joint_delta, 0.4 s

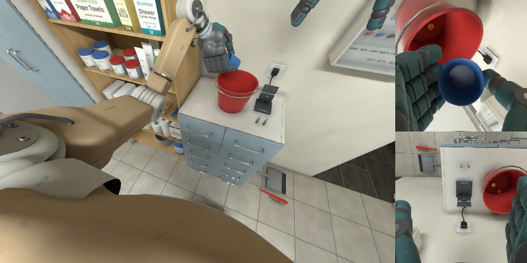R joints 115 18 0 19 -114 -83, 666 -151 489, -1 0 -100, 0 100 0, 156, tips 0 -96 181, 43 93 184, 14 93 184, -14 93 184, -43 93 184. L joints 53 20 83 -135 93 17, 730 128 286, 49 -48 -73, 84 2 54, 56, tips 0 43 180, 43 -39 183, 14 -39 183, -14 -39 183, -43 -39 183. Torso joints 661. Camera 92 28 599, 54 22 -82, 37 -93 0

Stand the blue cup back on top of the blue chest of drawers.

R503500489500503499500i500500500m500500500r500500500l500500500 L470521567454570264485t500489498i500504499m500506499r500506499l500504499
